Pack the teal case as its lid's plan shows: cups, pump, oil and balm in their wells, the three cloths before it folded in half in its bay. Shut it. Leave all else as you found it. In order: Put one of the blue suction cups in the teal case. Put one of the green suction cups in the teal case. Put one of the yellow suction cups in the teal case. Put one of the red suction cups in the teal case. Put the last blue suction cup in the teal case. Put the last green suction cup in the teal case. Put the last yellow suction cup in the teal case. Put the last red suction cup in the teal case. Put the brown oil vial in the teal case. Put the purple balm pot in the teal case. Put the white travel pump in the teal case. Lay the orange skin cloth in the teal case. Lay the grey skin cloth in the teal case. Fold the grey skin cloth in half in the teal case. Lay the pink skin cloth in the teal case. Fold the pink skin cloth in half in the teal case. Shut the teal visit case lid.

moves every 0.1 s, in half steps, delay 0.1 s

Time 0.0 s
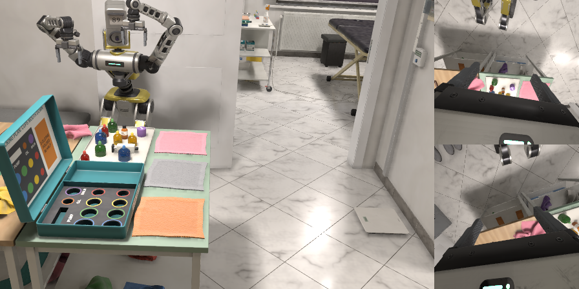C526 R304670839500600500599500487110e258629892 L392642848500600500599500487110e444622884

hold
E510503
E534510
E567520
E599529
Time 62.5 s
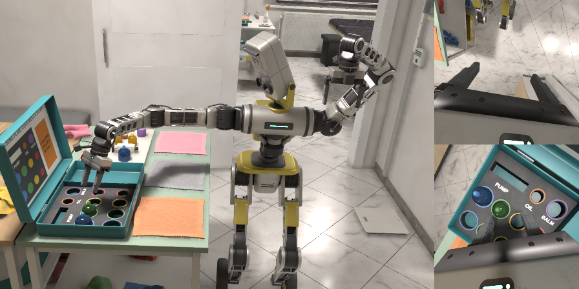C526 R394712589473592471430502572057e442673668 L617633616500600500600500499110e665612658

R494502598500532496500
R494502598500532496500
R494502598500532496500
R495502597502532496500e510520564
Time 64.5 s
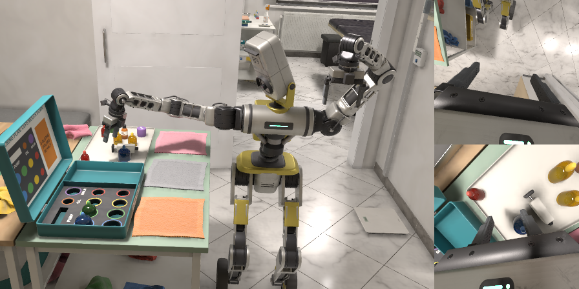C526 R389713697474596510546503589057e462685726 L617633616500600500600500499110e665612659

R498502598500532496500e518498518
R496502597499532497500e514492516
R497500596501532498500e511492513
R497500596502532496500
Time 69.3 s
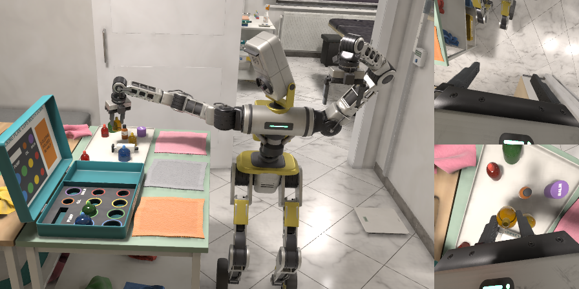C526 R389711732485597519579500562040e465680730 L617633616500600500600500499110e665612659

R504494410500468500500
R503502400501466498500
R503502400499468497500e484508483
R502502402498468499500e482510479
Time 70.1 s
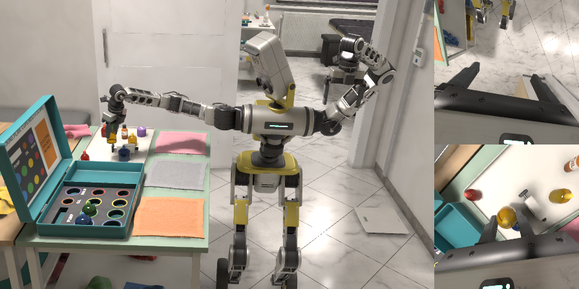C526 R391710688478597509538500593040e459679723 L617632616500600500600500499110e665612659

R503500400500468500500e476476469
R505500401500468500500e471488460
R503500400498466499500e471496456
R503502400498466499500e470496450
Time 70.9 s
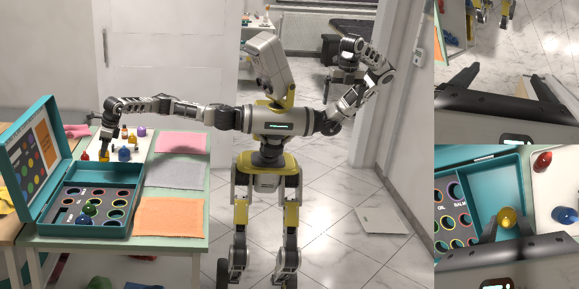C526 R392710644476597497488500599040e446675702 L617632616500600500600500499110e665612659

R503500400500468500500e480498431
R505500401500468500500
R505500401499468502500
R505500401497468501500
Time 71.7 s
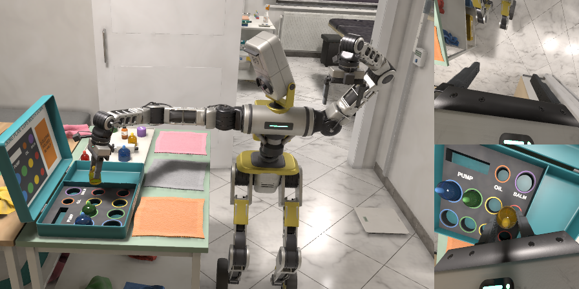C526 R394710603481597487445500583040e442673672 L617633616500600500600500499110e665612659

R502534449500482500500
R500536475500490500500
R500528491
R500516500
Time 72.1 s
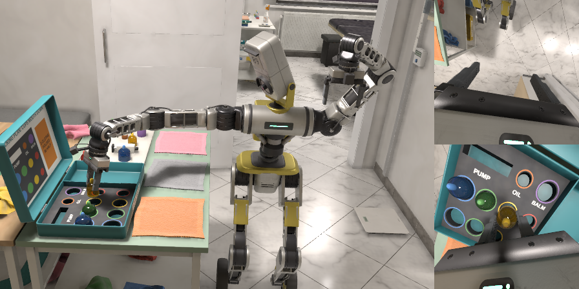C526 R395718593482597484435500576040e443674662 L617633616500600500600500499110e665612659

hold
hold
hold
R502512501
R502524501
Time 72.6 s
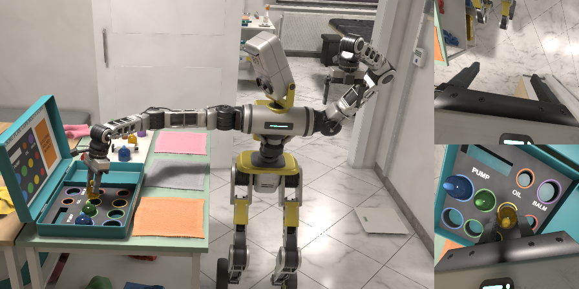C526 R395718593482597484435500576040e443674662 L617633616500600500600500499110e665612659

R502526501
R500524500
R500524500
R500524500
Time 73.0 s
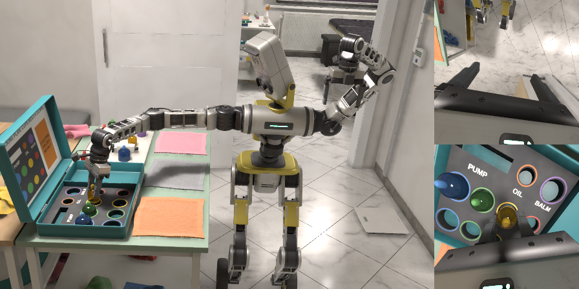C526 R395724593482597484435500576040e443675663 L617633616500600500600500499110e665612659

R500524500
R500524500
R500518500
R500510500
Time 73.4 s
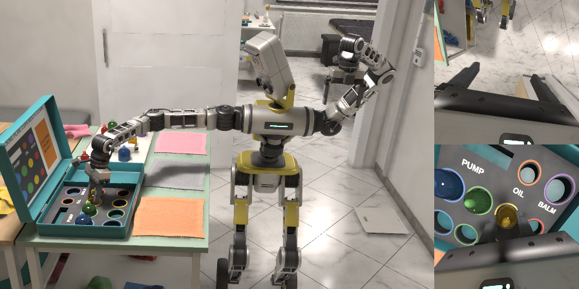C526 R395729593482597484435500576040e443676663 L617633616500600500600500499110e665612659

R500504500
hold
hold
R500502500500498500506
hold
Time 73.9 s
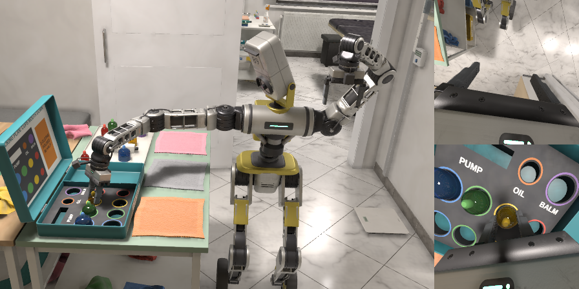C526 R395730593482597484435500576040e443676663 L617633616500600500600500499110e665612659

R500500500500500500500
hold
hold
R500500500
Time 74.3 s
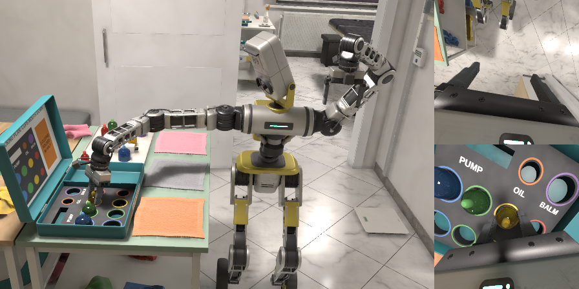C526 R395730593482597484435500576046e443676663 L617633616500600500600500499110e665612659

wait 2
R500488500
R500476500
R500462500
R500452500
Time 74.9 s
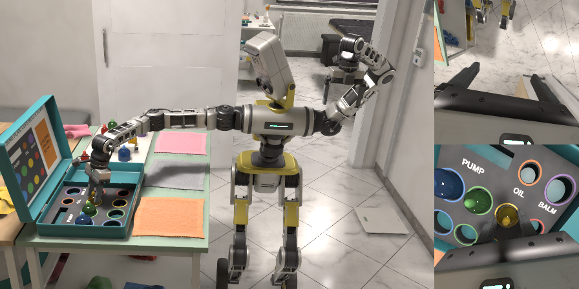C526 R395728593482597484435500576046e443676663 L617633616500600500600500499110e665612659

R500448500
R501450503500502500506
R497456519501506503500
R492464541500512504500
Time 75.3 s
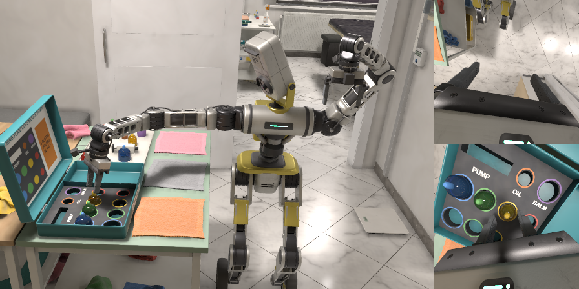C526 R395716594481597484436500577052e443674664 L617633616500600500600500499110e665612659

R485480567500518504500
R483494588500520504500
R482502599500520504500e498498589
R482502599500520504500e505502586
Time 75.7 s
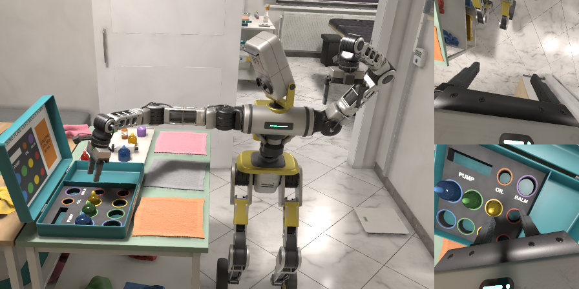C526 R392712610476596487447498585052e442673680 L617633616500600500600500499110e664612658

R483502597500520504500e509504582
R482502599500520504500e514504577
R482502599500520504500e517504572
R483502597500520504500
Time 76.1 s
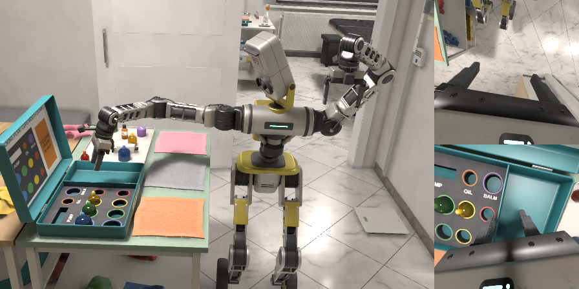C526 R388713629471595490459497591052e444674693 L617632616500600500600500499110e665612658

R483500597500520504500
R482500599500520504500
R482500599500520504500e526506559
R482502599500520504500e528508551
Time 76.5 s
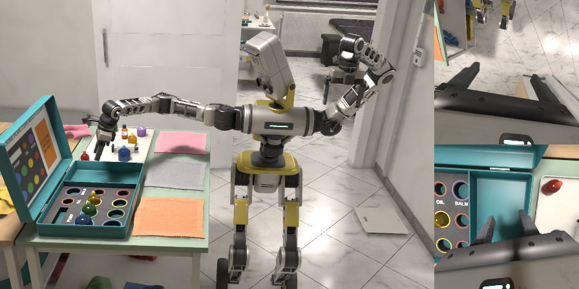C526 R385713650466594494473496596052e449674708 L617633616500600500600500499110e665612658

R482502599500520504500e528504551
R482500599500520504500e530502545
R482500599500520504500e529504540
R482502599500520504500e530504538
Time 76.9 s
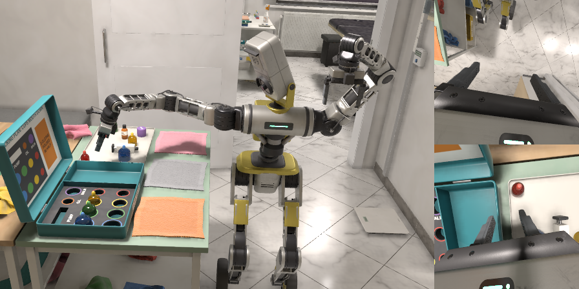C526 R380713675462593500490496599052e457675721 L617633616500600500600500499110e665612658

R483502597500520504500e528504533
R483500597501520507500e525506529
R482500599501520507500 L500500500
R484500600500520504500
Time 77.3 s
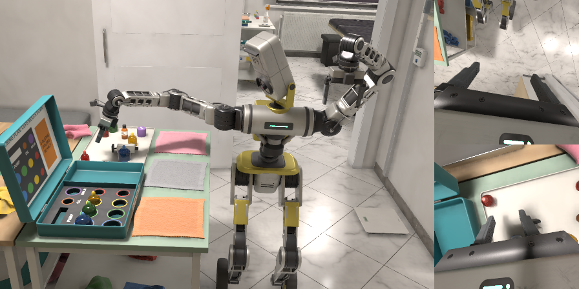C526 R376713696458591506505496600052e463676728 L617632616500600500600500499110e665612659

R485500598500520504500
R483500597500520504500
R482502599500520504500e510508507
R484500600499520506500
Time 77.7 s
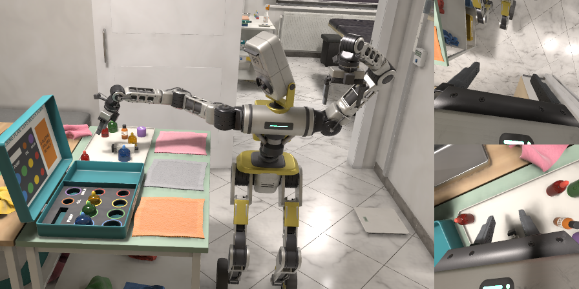C526 R373713718457590512521497598052e465676730 L617632616500600500600500499110e665612659

R484500600499520506500
R485500598502520505500
R483502597502520505500
R483502593500520504500
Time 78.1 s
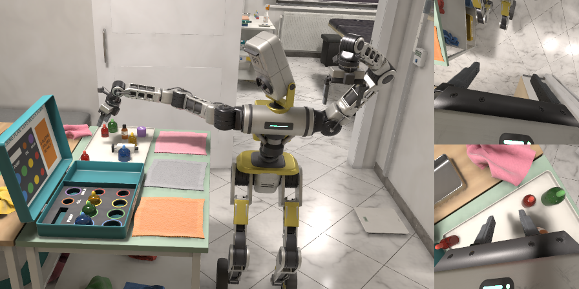C526 R369714740456588518535498594052e465675730 L617632616500600500600500499110e665612659

R488508570500518504500
R493512544500514504500
R496510521501508503500
hold
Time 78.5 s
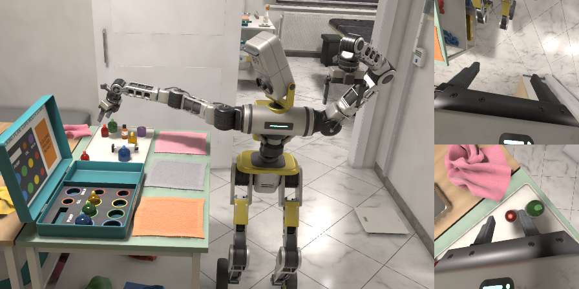C526 R367715754456587523546500589052e462675727 L617632616500600500600500499110e665612659

hold
hold
hold
R500524500
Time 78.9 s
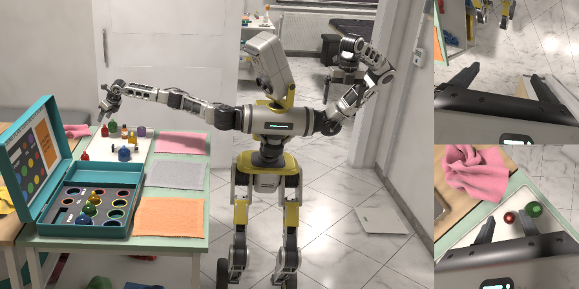C526 R367716754456586524547500588052e462675727 L617632616500600500600500499110e665612659

R499550502
R499560502
R500554500
R502538501
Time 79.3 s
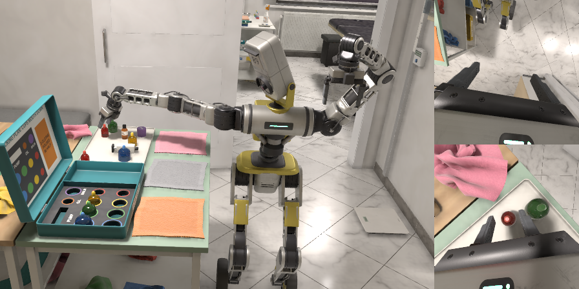C526 R367727754456586524547500589052e462681727 L617632616500600500600500499110e665612659

R502522501
R500514500
R500512500
hold
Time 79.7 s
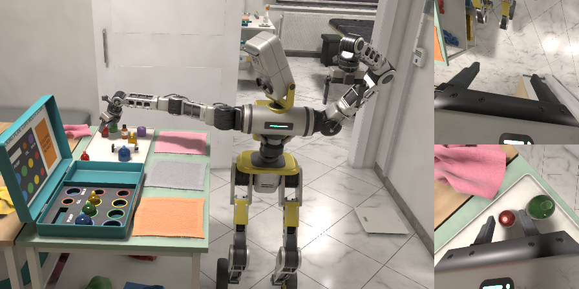C526 R367731754456586524547500588052e462683726 L617632616500600500600500499110e665612659

R500502500
R500500500500498500497
hold
R500500500500500500497
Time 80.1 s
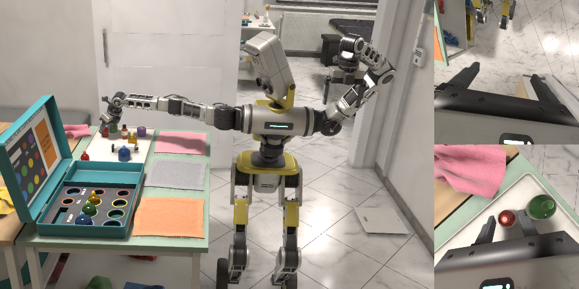C526 R367731754456586523546500589049e462683726 L617632616500600500600500499110e665612659

hold
R500500500500500500497
hold
R500500500500500500497
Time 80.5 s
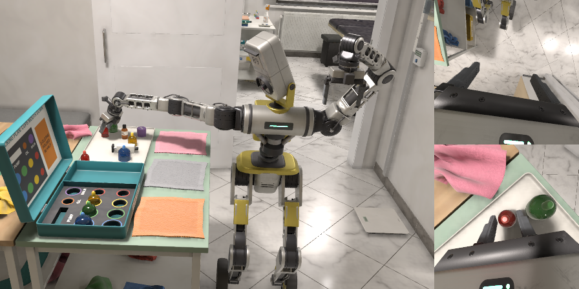C526 R367731754456586523546500589043e462683726 L617632616500600500600500499110e665612659

hold
R500500500500500500497
hold
R500500500500500500497
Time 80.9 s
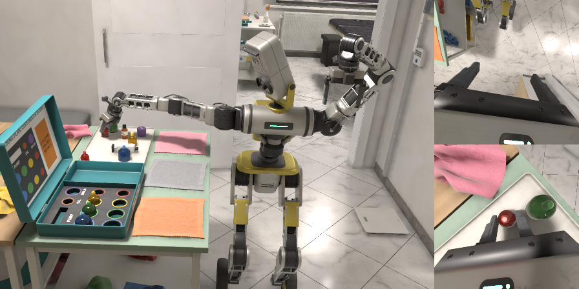C526 R367731754456586523546500589037e462683726 L617632616500600500600500499110e665612659

hold
R500500500500500500497
hold
R500500500500500500497
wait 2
R500488500
R498474499e498492499
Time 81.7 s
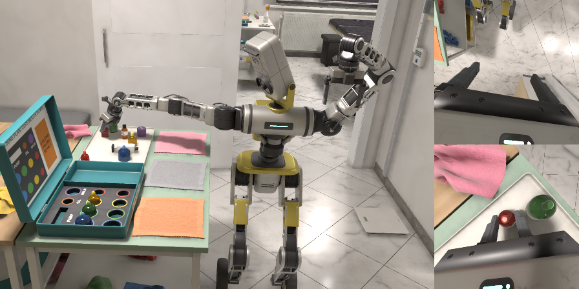C526 R367731754456586523546500589034e462683726 L617632616500600500600500499110e665612659

R500454500500502500500e497482501
R501440498e498470504
R501432498e499466502
R502434496500498500500
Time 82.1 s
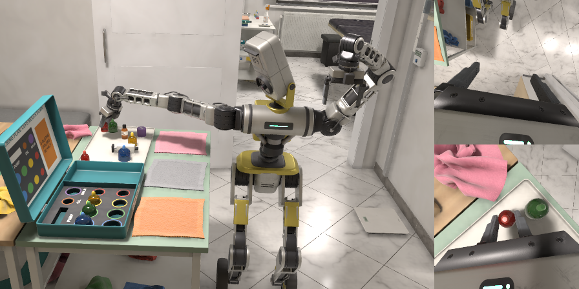C526 R367720754456587524547500588034e462677727 L617632616500600500600500499110e665612659

R508446481500488500500
R514460460500478500500
R516478434498472499500
R515494415498468499500
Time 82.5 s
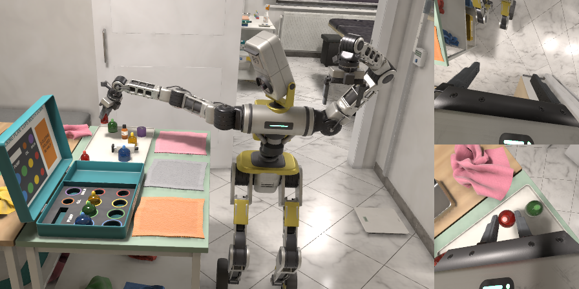C526 R369709748453587519537500593034e466674731 L617632616500600500600500499110e665612659

R515502406500464500500
R514502404500464500500e519520512
R514502404500464500500
R513502405498464499500
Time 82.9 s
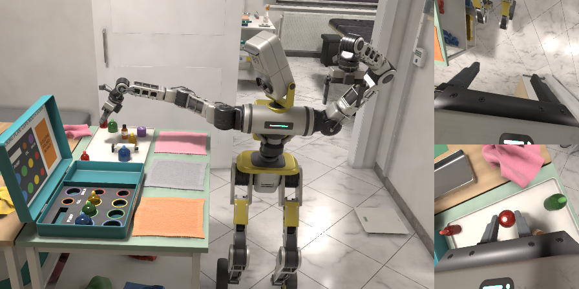C526 R372709727450586506511500599034e470678734 L617632616500600500600500499110e665612659

R515502406498466499500
R516502405500466500500
R516502405500464500500e492510494
R516500405498464499500e489512490
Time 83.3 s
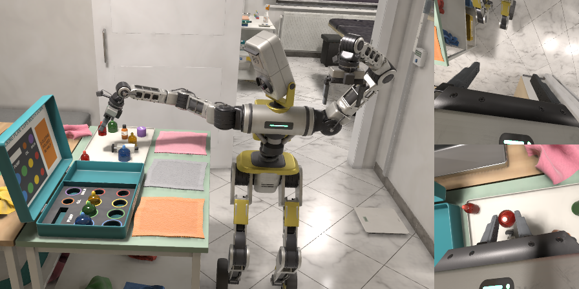C526 R376710707450587493484499599034e469679734 L617632616500600500600500499110e665612659

R516498405498464499500e483512484
R516500405500464500500
R518502406500466500500
R518500406500466500500
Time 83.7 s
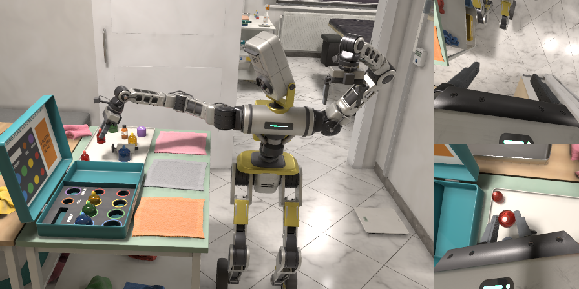C526 R379710688454587481461500592034e466680731 L617632616500600500600500499110e665612659

R518500406500464500500e474508473
R518502406498464499500
R518502406498464499500
R519500408500466500500
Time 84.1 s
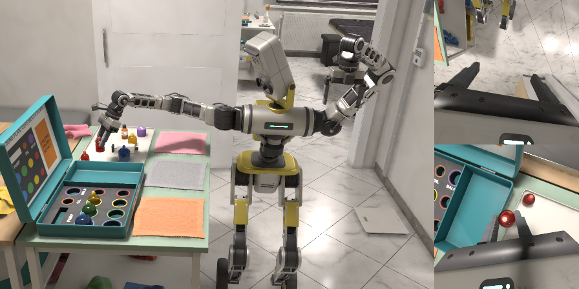C526 R384710665462587468436500576034e459681724 L617632616500600500600500499110e664612659

R519500408500466500500
R519500408500464500500e470502457
R519500408500464500500e470506453
R520500406498466499500
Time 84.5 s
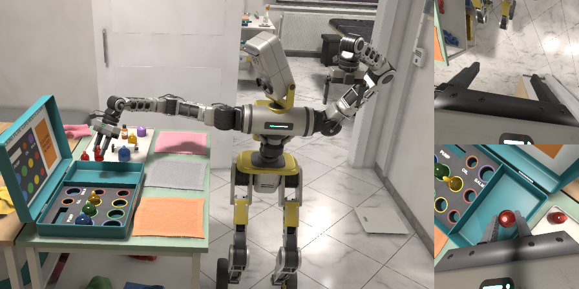C526 R388710644472587459418500557034e453681714 L617632616500600500600500499110e665612659

R520500406498466499500
R519500408500464500500
R519500408500464500500
R520504411500466500500
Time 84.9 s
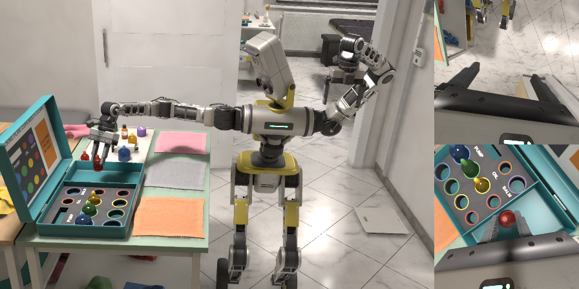C526 R392710624484587453405500533034e446678701 L617632616500600500600500499110e665612659

R517520430499472502500
R510534451499480502500
R504534475500490500500
R502528492500496500500e500506496
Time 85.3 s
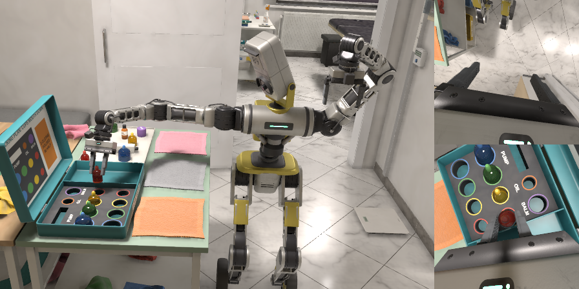C526 R395715610493587450401500514034e444677693 L617632616500600500600500499110e665612659

R500516500e503510504
hold
hold
R501512503
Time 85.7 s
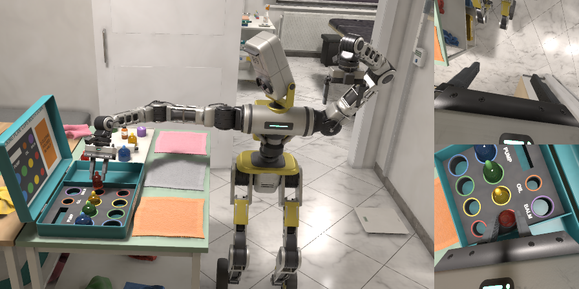C526 R395718610493587450401500513034e444678693 L617632616500600500600500499110e665612659

R501526503
R500530500
R500526500
R500522500
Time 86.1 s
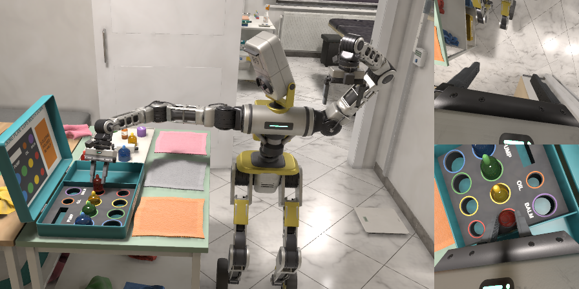C526 R395723610493587450401500513034e444679693 L617632616500600500600500499110e665612659

R500524500
R500524500
R500522500
R500516500
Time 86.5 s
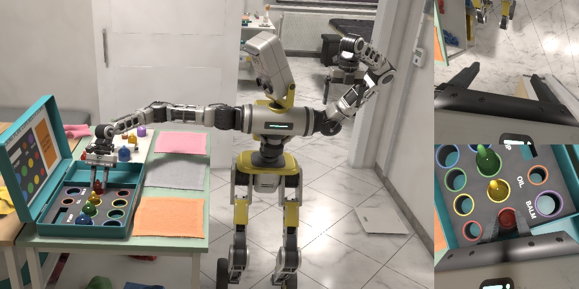C526 R395728610493587450401500513034e444679693 L617632616500600500600500499110e665612659

R500512500
hold
hold
hold
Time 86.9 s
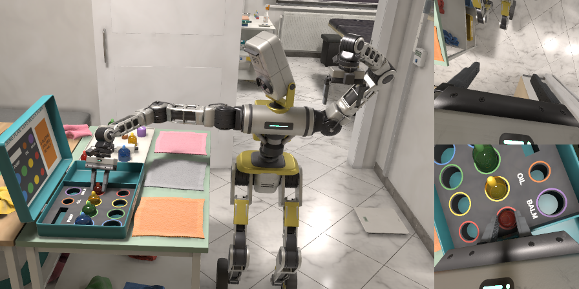C526 R395730610493587450401500513034e444679693 L617632616500600500600500499110e665612659

R500502500501500498506
hold
R500502500500500500500
hold
hold
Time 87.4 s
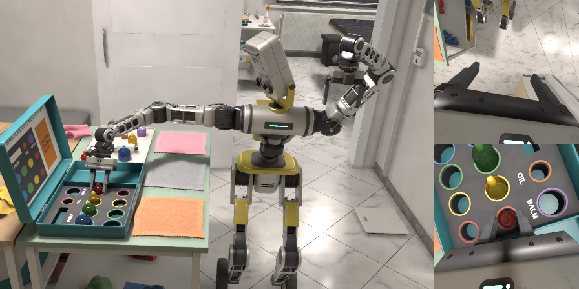C526 R395731610494587451401500513040e444679693 L617632616500600500600500499110e665612659

hold
R500488500
R500474500
R500460500
